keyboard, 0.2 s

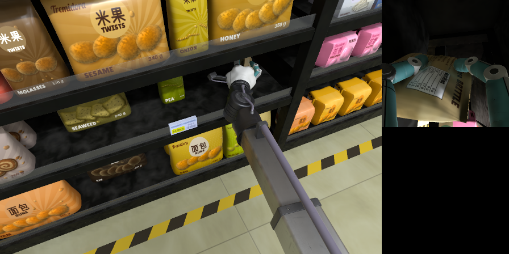R 147 502 724, 18 11 98, 62 -79 -3, 43, tips 0 -36 147, 20 11 146, -26 17 147. Camera 1004, -4 75 66, 100 6 0

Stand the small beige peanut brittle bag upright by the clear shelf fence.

> d1 r1 s8 e8 x19 thumb 0 1 0 index 0 0 -1 middle 1 -1 -1
